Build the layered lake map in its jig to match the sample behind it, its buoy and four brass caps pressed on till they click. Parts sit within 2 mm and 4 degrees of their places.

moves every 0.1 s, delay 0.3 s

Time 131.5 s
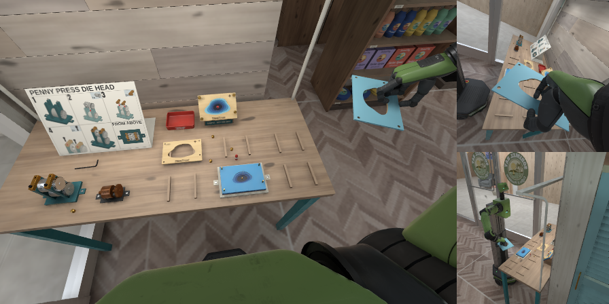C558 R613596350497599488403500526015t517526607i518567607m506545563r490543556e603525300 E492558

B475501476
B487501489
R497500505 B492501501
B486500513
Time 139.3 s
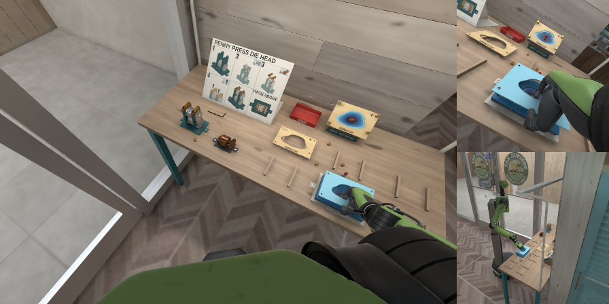C558 R608681307487599507547500588015t517526607i518567607m506545563r490543556e616585228 E492558

hold
R500501500
R501502500
R500503500
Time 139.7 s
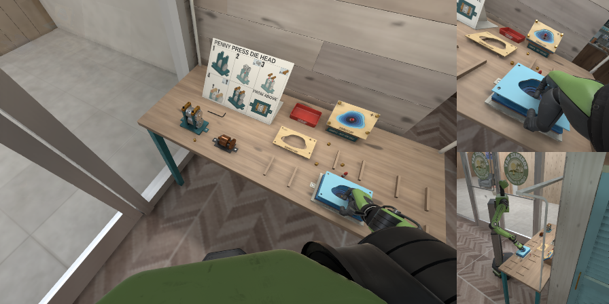C558 R608682307485598509548500588015t517526607i518567607m506545563r490543556e616586227 E492558

R500502500
R500502500
R500503500
R500503500
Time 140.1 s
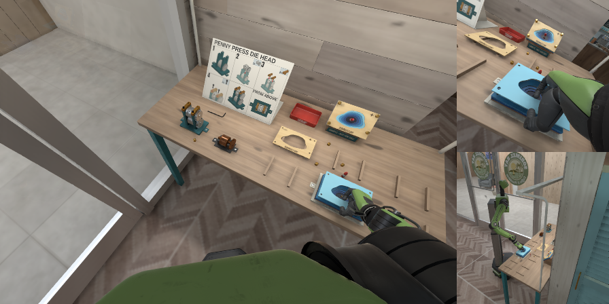C558 R608683307485598509548499588015t517526607i518567607m506545563r490543556e615587227 E492558

R500502500500500500500
hold
hold
hold
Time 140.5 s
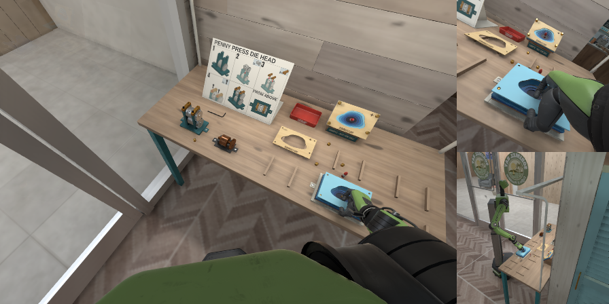C558 R609684307485598509548499588015t517526607i518567607m506545563r490543556e614589226 E492558

R499502501500499500500
R499503501
hold
R500500500500500500500
hold
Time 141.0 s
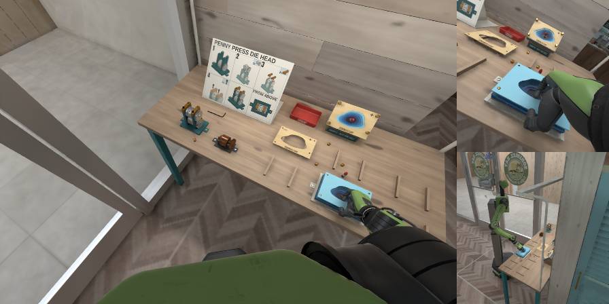C558 R608685307485598510548499588015t517526607i518567607m506545563r490543556e614589226 E492558

hold
R499503500
R499505500
R500506500501500500500
R500506500t500506498i501493497
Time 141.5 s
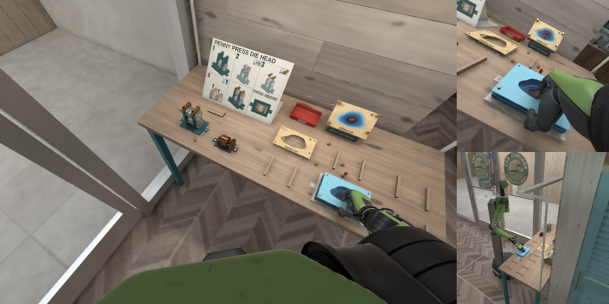C558 R608685307485598510547498588015t517526607i518567607m506545563r490543556e613590226 E492558

Rt500502499i500498499
Rt500499500i500501500
R500501501t500497501i500502500
Rt500495501i500503500
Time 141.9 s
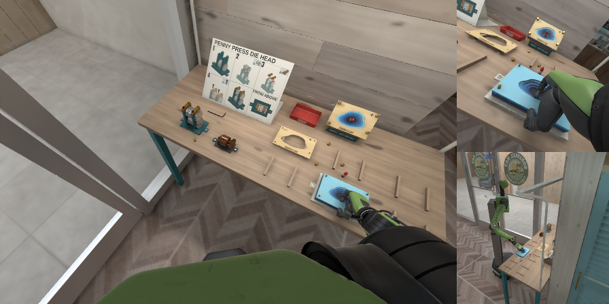C558 R608688307485598511548497588015t518526606i518567607m506545563r490543556e611593225 E492558

Ri500504500
hold
hold
hold
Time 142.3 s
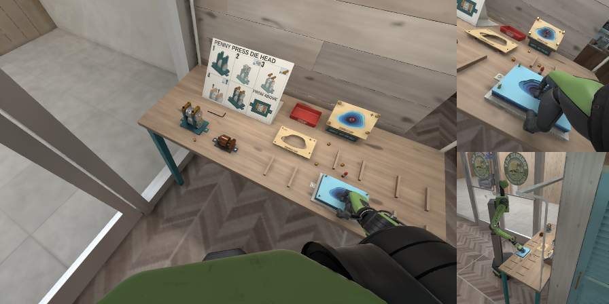C558 R608688307485598511547497588020t517522607i518569607m506545563r490543556e611593225 E492558

hold
R500497500
R500492500499500500500
R501483500498500500500t499500499i499500500m500499504r500499503
R501477500497500501500m500498507r500498506
R500477501496500501500m500498508r500498508
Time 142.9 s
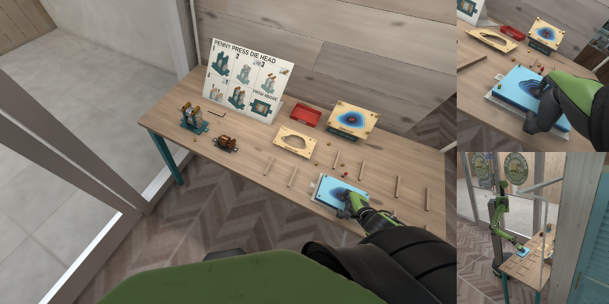C558 R608687307485598511548497588022t518521607i518572607m506545563r490543556e611593225 E492558

R498482500m500500506r500499506
R498489500498500500500m500500504r500499504
R499496500499500500500
hold
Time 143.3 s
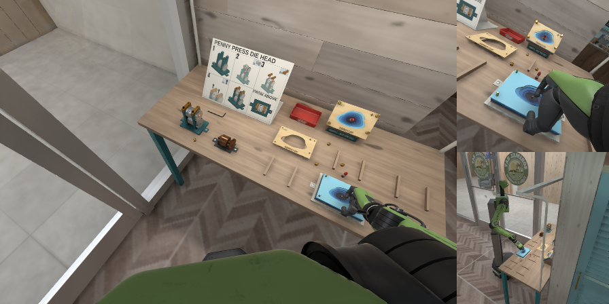C558 R609679307485599507548501588021t517521606i517572607m506543570r490541561e618582230 E492558

Rm500500501r500500501
R499500501
R496499506501501499500t500501500
R492497514503501498500
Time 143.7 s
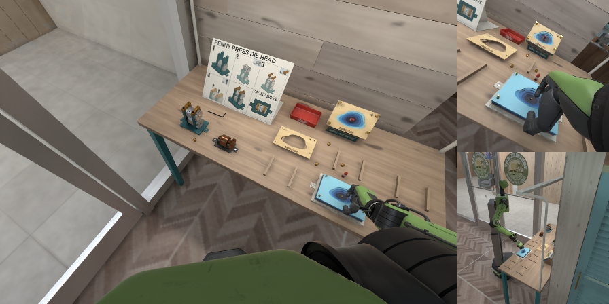C558 R608677307484599506548503588021t517521606i517572607m506543573r490540565e621577232 E492558

R484494527506502496500
R476492539508503495500
R473493546508503494500
R474495549506502495500
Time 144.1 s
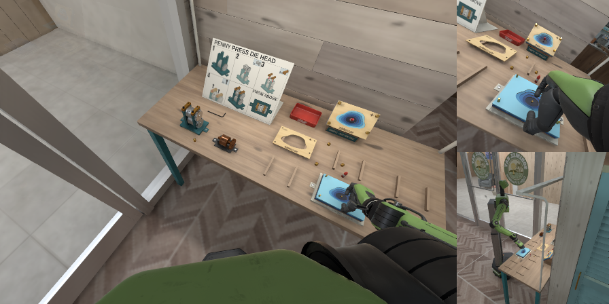C558 R607676309486599507549501587021t517521606i517572607m506543574r490540566e619580232 E492558

R475500550504502496500
R477505551501502497500
R477509550499501498500
R477510549497500499500
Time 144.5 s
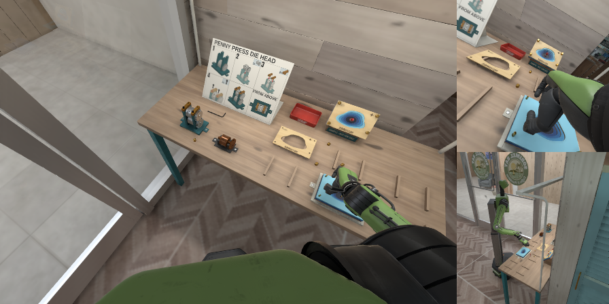C558 R597673328494598519551487585020t517522606i517572607m506543574r490540566e606602232 E492558

R477510549495500500500
R477509550494499500500
R478507550493498501500
R479504547493498501500
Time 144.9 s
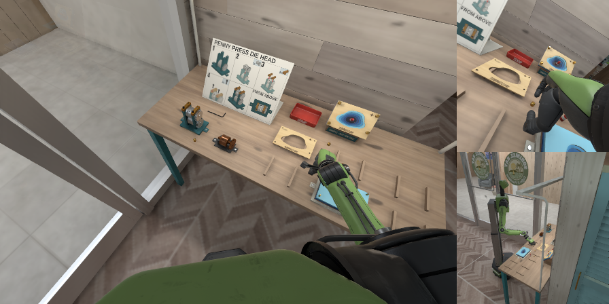C558 R587677349497598517552487584020t517522606i517572607m506543574r490540566e586620247 E492558

R484501534494498501500
R490499520496499501500
R496499508
hold
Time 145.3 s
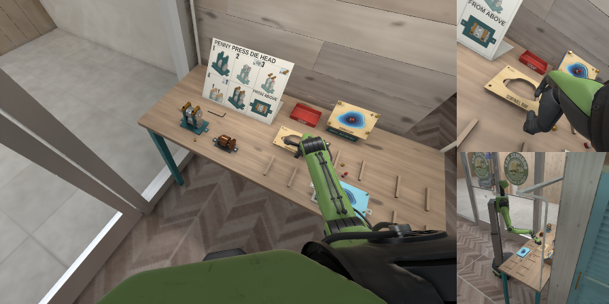C558 R577681370496600507551496586020t517522606i517572607m506543574r490540566e570624271 E492558

hold
hold
R500503500
R500508500
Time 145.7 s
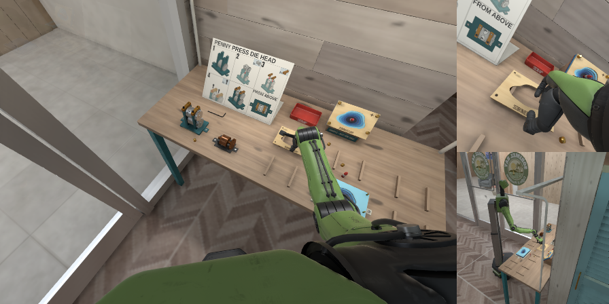C558 R574681375495600503550500587020t517522606i517572607m506543574r490540566e566622278 E492558

R500513500500500501500
R500517500
R499517500500500501500
R499515500
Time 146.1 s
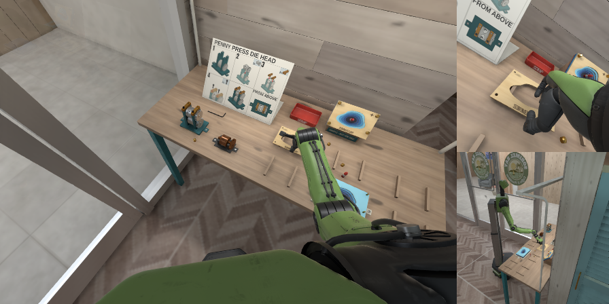C558 R574682375494600504550500587020t517522606i517572607m506543574r490540566e566622278 E492558

R500512499
R501509499500500500500
R501506500
R500504501
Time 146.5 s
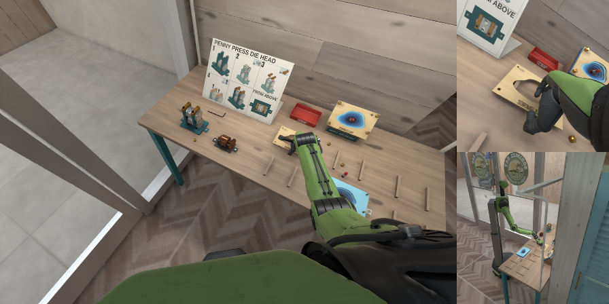C558 R574689375493600503550501587020t517522606i517572607m506543574r490540566e564622280 E492558

R500502500500500500500
hold
Rt500504500i500496500
Rt501505500
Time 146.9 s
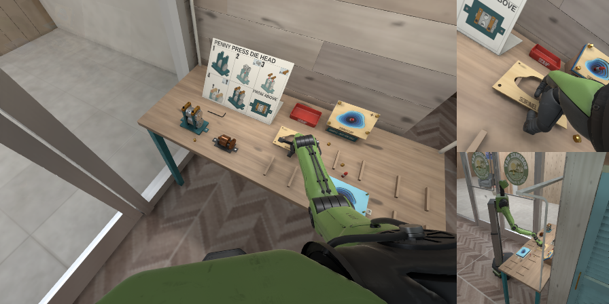C558 R574692375492600503549501587020t517522606i517572607m506543574r490540566e563621281 E492558

Ri501495500
Ri500495500
Rt500501500i500496500
Rt500502500i501496500
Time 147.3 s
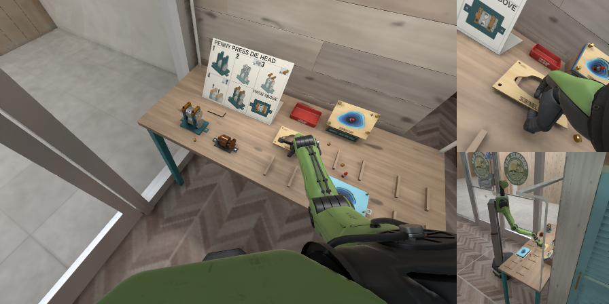C558 R574692375492600503549501587016t517525606i517569607m506543574r490540566e563621281 E492558

Rt500503500i500501500
Rt500500499i500499500
Rt500503498i500496498m500500498r500500498
Rt500506497i501492496m500500497r500500497
Ri502492496m500500497r500500497
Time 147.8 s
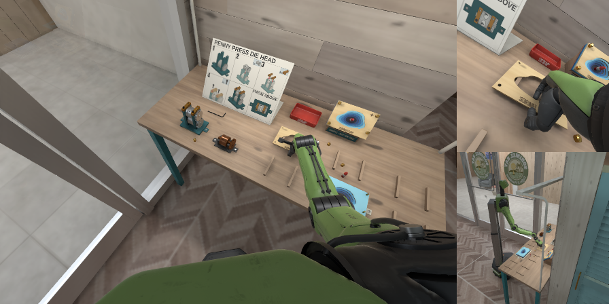C558 R574692375492600503549501587011t517528606i518564608m506543574r490540566e563621281 E492558

Rt501508498i502491497m500500497r500500497
Rm500500497r500500497
Rm500500497r500500497
Rm500500497r500500497
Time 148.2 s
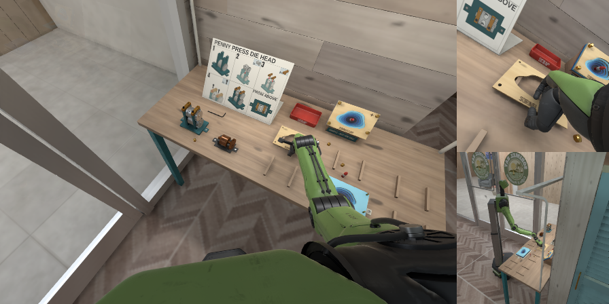C558 R574692375492600503549501587010t517529606i518564607m506543571r490540563e563621281 E492558

hold
Rm500500497r500501497
hold
R500500500
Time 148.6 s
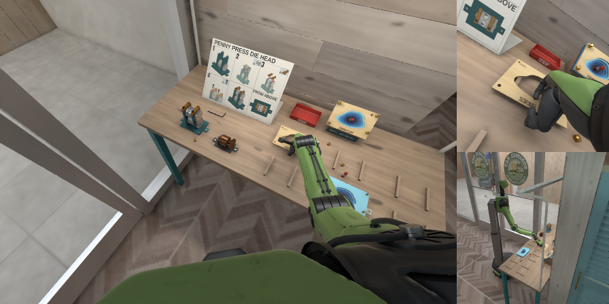C558 R574692375492600503549501587009t518529607i519563608m506543567r490540559e563621281 E492558

R500498500m500501498r500501499
R500494500
R500490500
R500487500500500499500t501508496m500501499r500501499
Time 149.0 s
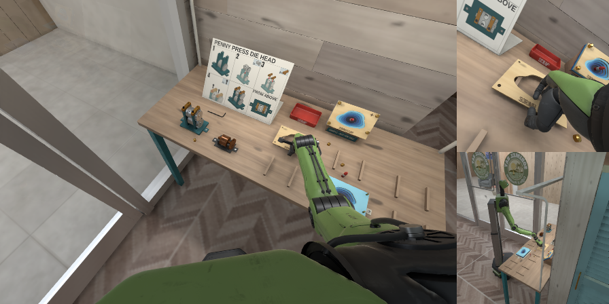C558 R574692375492600503549501587009t518529607i519563608m507543565r490541557e563621281 E492558

R500484500500501499500
R500479500
R500476500500502500500
R500480500500502500500
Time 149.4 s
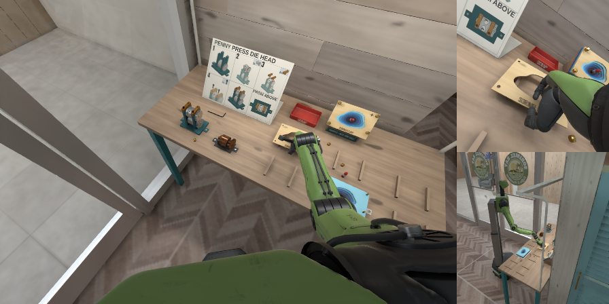C558 R574688375493600503550501587010t518529607i519563608m506545563r490542556e564622280 E492558

R499487500
hold
R500498500
R500500500500500500500
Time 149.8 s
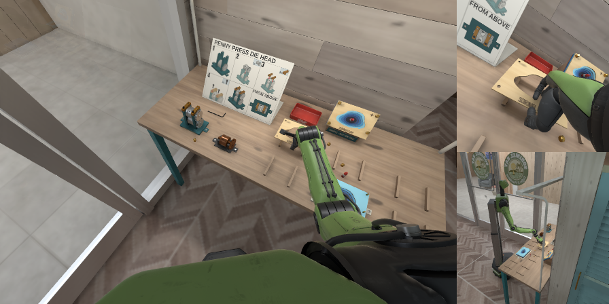C558 R574679375494600504552500585010t518529607i519563608m506545563r490543555e566622278 E492558

hold
R500500499
R502499496501501500500
R504498491
R508496481502501499500
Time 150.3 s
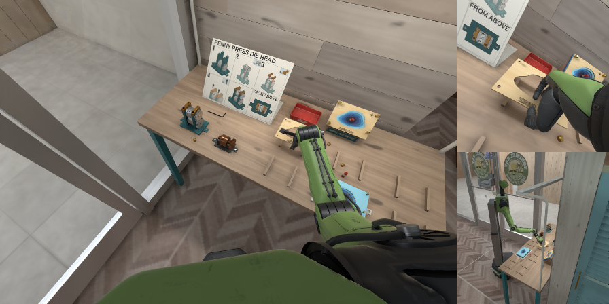C558 R574678375494600504552500585010t518529607i519563608m506545563r490543555e566622278 E492558

R511494471503502498500
R514493460504502498500
R516492454504502498500
R517494451503502498500
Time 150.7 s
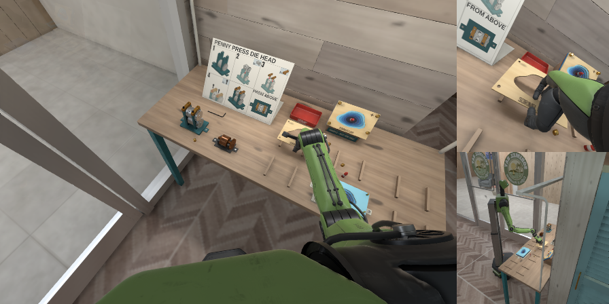C558 R577677369495600506553498585010t518529607i519563608m506545563r490543555e569623273 E492558

R519496451503502499500
R521499451502501499500
R522501452502499499500
R522504452501498500500
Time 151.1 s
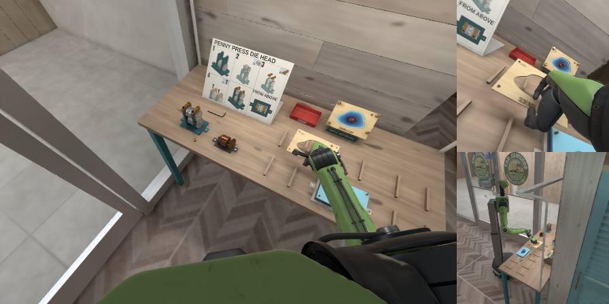C558 R584674350498599511556492583010t518529607i519563608m506545563r490543555e581622253 E492558

R522506452499498501500
R524508453498498502500
R525508456497497503500
R525507461496497504500
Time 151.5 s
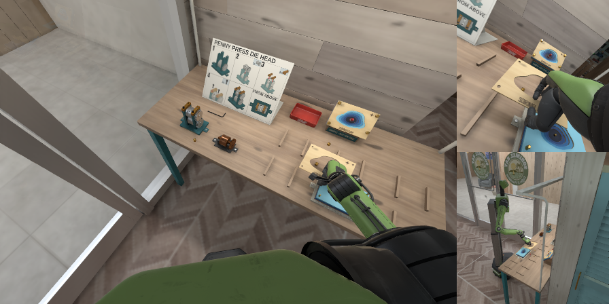C558 R594675330498599513555490583010t518529607i519563608m506545563r490543555e598611235 E492558

R524506467495497503500
R518504477496497502500
R511501486497498502500
R505500493
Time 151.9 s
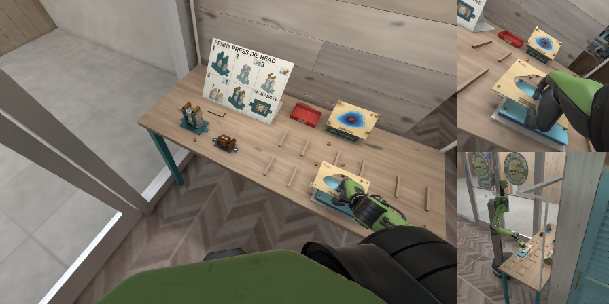C558 R604678312493599509551496586010t518529607i519563608m506545563r490543555e613592228 E492558

hold
hold
hold
R501505499501500502500
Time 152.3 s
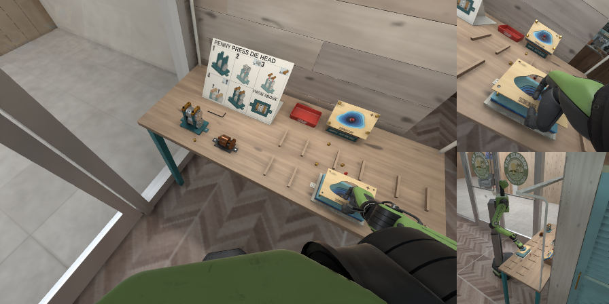C558 R608678307491599505549500587010t518529607i519563608m506545563r490543555e618582229 E492558

R501509498501500503500
R501507498501500502500
R500502500501500501500
R500500501
hold
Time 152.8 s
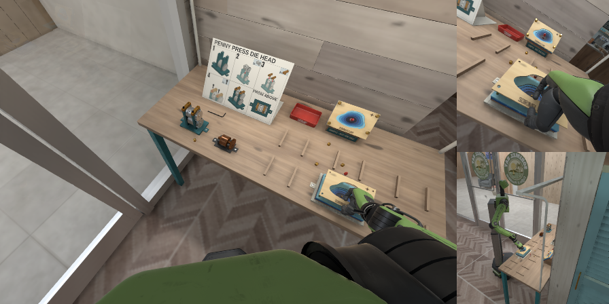C558 R608680306488599506550501587010t518529607i519563608m506545563r490543555e617584228 E492558

hold
hold
hold
R500500501
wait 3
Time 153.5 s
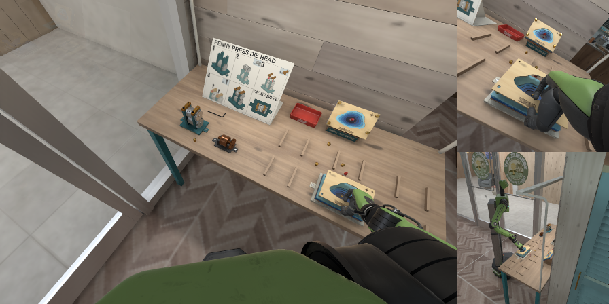C558 R609681306487599506550501587010t518529607i519563608m506545563r490543555e617584228 E492558

R499500499500500501500
hold
hold
Rt501508495i500493497
hold
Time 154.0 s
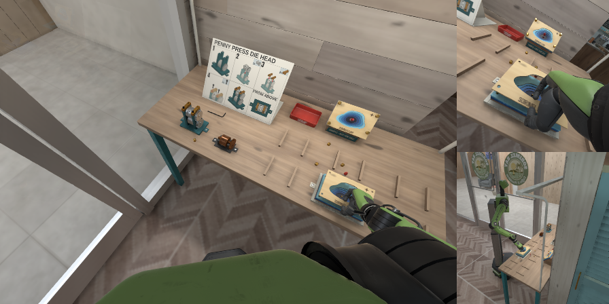C558 R608681306487599507550501587010t518529607i519563608m506545563r490543555e617585228 E492558

hold
hold
R500499501500501499500
hold
